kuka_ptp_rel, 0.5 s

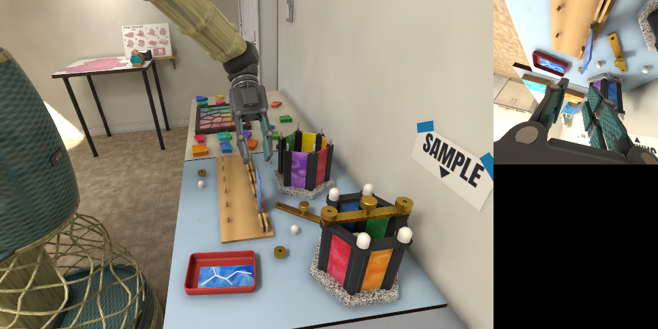R joints 140 8 33 103 -66 -86 -33, 715 -167 179, 4 -70 -71, 100 5 1, 36. Torso joints 500. Camera 651 -689 480, 7 84 -53, 99 -11 -5

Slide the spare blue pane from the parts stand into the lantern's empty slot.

PTP_REL {A1 -0.89, A2 -0.58, A3 -0.30, A4 -0.24, A5 -0.02, A6 0.33, A7 0.18}
